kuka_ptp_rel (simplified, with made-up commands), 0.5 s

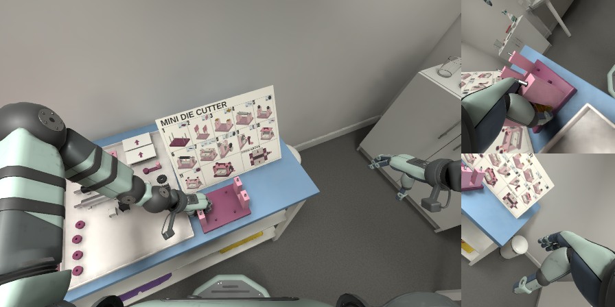R joints 139 105 58 119 72 1 -94, 389 -412 240, 2 -1 -100, 94 34 1, 81, tips 13 -10 103, 18 89 104, 4 90 105, -10 90 102. L joints 103 21 15 116 -18 16 -92, 377 99 45, 3 2 -100, -36 93 1, 25, tips 12 -19 105, 17 -57 105, 4 -57 106, -10 -53 102. Torso joints 839. Base. Head 0 55. Camera 126 -3 742, 58 0 -82, -1 -100 0

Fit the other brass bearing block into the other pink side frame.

R: PTP_REL {A1 -0.01, A2 0.06, A3 0.01, A4 -0.09, A5 -0.01, A6 -0.04, A7 -0.13}
L: PTP_REL {A1 2.10, A2 0.08, A3 -0.08, A4 1.66, A5 0.66, A6 -0.02, A7 0.76}
L: GRIP(28.8)
L: SET_thumb({thumb_x -0.1, thumb_y 0.0, thumb_z 0.0})
L: SET_index({index_x 0.0, index_y -2.9, index_z 0.4})
L: SET_middle({middle_x -0.1, middle_y -1.4, middle_z -1.0})
L: SET_ring({ring_x 0.0, ring_y -5.6, ring_z 0.3})
